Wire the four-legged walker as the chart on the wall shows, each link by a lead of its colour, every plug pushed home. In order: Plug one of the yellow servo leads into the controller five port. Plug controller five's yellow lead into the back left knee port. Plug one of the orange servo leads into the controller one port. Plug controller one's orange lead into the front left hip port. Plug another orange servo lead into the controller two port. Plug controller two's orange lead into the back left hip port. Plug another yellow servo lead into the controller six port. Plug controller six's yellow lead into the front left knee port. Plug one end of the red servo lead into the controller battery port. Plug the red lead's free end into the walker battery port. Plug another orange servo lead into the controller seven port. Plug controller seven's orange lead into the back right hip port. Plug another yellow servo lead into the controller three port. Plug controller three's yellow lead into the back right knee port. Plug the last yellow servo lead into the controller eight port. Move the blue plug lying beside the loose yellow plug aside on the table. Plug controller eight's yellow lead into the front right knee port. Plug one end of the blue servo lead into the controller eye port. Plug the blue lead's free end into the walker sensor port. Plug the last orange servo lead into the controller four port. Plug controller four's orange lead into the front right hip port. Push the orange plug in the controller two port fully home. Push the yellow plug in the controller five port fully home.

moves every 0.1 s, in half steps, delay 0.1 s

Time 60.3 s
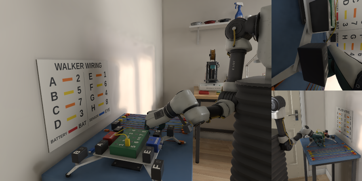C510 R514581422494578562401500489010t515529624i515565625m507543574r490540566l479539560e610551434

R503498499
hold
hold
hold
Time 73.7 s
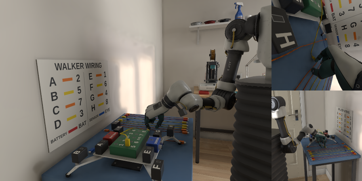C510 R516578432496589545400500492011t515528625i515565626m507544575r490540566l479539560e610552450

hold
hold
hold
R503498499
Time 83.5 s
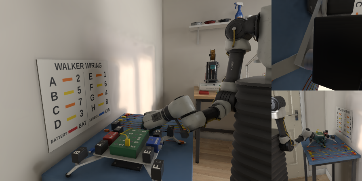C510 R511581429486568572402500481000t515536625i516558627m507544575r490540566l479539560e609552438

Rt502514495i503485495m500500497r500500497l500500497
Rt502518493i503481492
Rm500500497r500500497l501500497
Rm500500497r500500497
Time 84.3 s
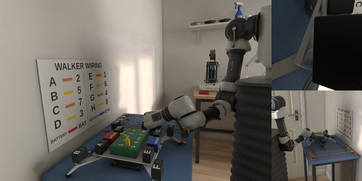C510 R511581429486568572402500481000t514537624i516556626m507544568r491540560l479540554e609552438

R503488499
R503474499m500500497l500501498
R501450496495508507500t503514495i503484494m500500497r499501499
R500438496489516511500t503509498i502489497r499501499
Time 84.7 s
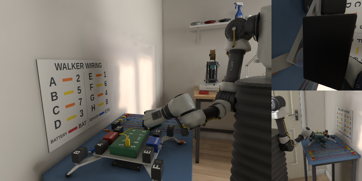C510 R511579429487568572402500482000t514537624i516555626m507544565r491541557l479541552e609552438

R500436496484522515500t502508498i501491497m500501499r499501499l500501499
R499442497480524518500r500501500l500501500
R501448498480526520500t502510497m500500501
R501450498480528518500
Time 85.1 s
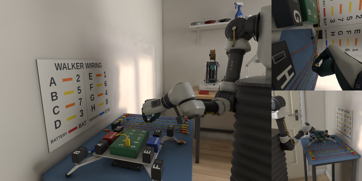C510 R511567428489575565401487498000t515536625i516555626m507545563r490542557l478542552e607551436

R501454496480528518500
R501456496480526518500
R501458496480526518500
R501458498480528520500
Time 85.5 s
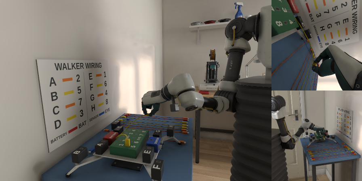C510 R510559427490583555405476519000t515536625i516555626m507544564r490542557l478542552e604550433

R501458498480528520500
R503460499480526518500
R503462499480526518500
R503462499480528520500
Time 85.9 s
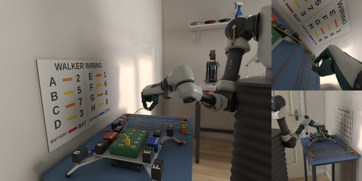C510 R510551427488589544416467543000t515536625i516555626m507544564r490542557l478542552e600549430

R503462497480528520500
R503462497480526518500
R503462497480526518500
R503464499480528518500
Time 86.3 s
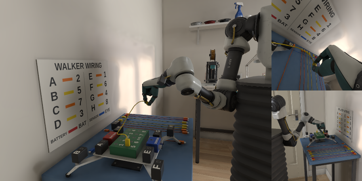C510 R510545426483592534428465560000t515536625i516555626m507544564r490542557l478542552e598547428

R503464499480528518500
R504466500480528518500
R506472500481526521500
R508484501481526521500
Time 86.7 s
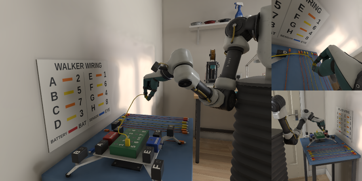C510 R510538425477594525447466577000t515536625i516555626m507544564r490542557l478542552e594546426

R509504504480526518500
R509520505480528518500
R508530507480528518500
R508530507480528518500
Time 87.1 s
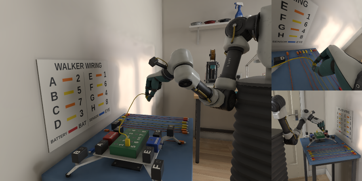C510 R511540426468593518467472590000t515536625i516555626m507544564r490542557l478542552e594546426

R508530507480526518500
R507530505480526520500
R507532505480526520500t503510497i501492498
R507534505480528518500
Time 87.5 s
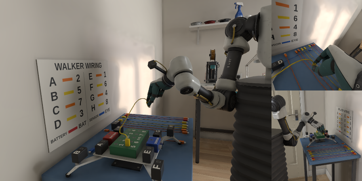C510 R512548427457589511490484598000t515536625i516556626m507544564r490542557l478542552e597548429

R509536505480528518500
R507536505480528518500
R507538505480526520500
R507540505480526518500
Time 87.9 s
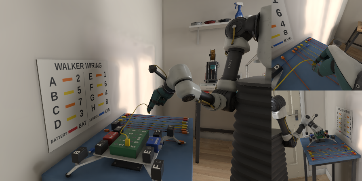C510 R512555428448585508509495600000t516537625i516556627m507544564r490542557l478542552e599548431

R509546505478526518500
R507546505480526518500
R506554507484520515500
R507562505489514511500
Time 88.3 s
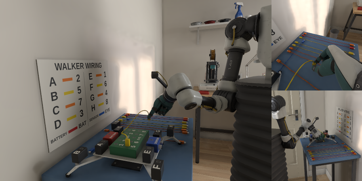C510 R513565429439579507526511596000t516537625i516556627m507544564r490542557l478542552e603550433

R505556504
R504546501497502501500
R502528501t502510497i502490497
R502516501
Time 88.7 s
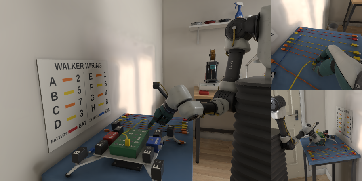C510 R513576430437577507530516594000t516537625i516556627m507544564r490542557l478542552e606551436

hold
R503500499t501510497i501491497
hold
hold
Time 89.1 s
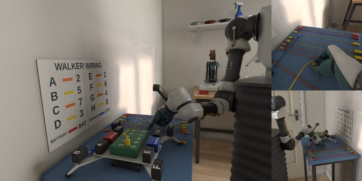C510 R513577430437577507530516594000t516536625i516556627m507544564r490542557l478542552e606551436

hold
R501500498t501505499i501495499
R501502498t501500500i501500500
Rt500498500i500502500
R503498499t500496500i499504500
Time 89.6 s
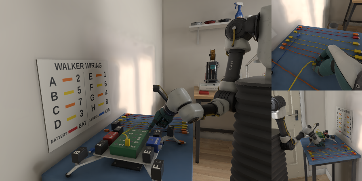C510 R513578430437577507530516594000t515535625i517556627m507544564r490542557l478542552e606551436

Rt500492499i498514499m500499503r500500502l500499501
Rt500491499i497518499m500499506r500497503l500498503
R511494498t500496500i499511499m500499506r500498506l500499502
R522488498t500501500i500500499m500500505r500500504l501498503
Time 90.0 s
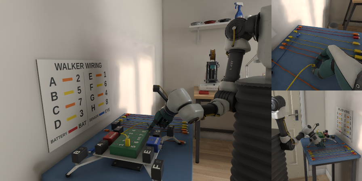C510 R513578430437577507530516594012t515528624i515566626m507543567r490541559l478541553e606551436

R536476496i501495499m499501503r500500504l501498503
R544460495t500502500i500495499m499500502
R547442494m500500502r500500502l500500502
R540434496m500500502r500500502
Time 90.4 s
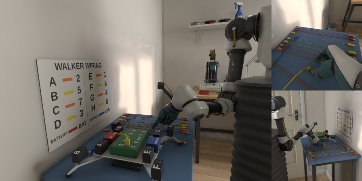C510 R519574430437577507529516594011t515528624i515566625m506543572r490540564l479538557e611552435

R525454497l500500501
R509480499l501500502
hold
Rl500501501
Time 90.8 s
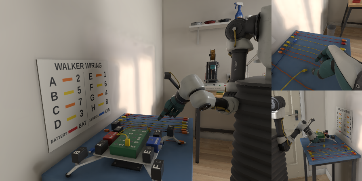C510 R525565429437577506529516594011t515528624i515565625m506543574r490540566l479538559e615552433

hold
hold
hold
hold
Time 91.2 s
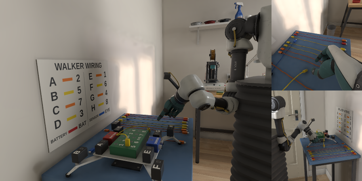C510 R525565429437577507530516594011t515529624i515565625m506543574r490540566l478539560e614552433

hold
hold
hold
hold
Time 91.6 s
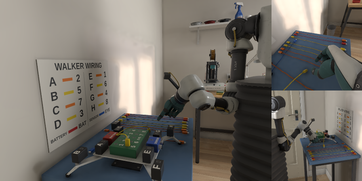C510 R525565429437577507530516594011t515529624i515565625m506543574r490540566l478539560e614552433

hold
hold
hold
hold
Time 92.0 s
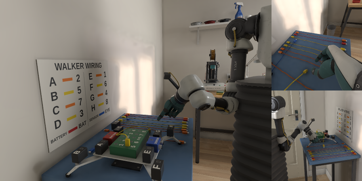C510 R525565429437577507530516594011t515529624i515565625m506543574r490540566l478539560e614552433

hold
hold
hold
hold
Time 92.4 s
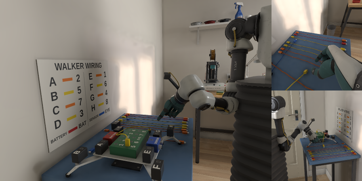C510 R525565429437577507530516594011t515529624i515565625m506543574r490540566l478539560e614552433

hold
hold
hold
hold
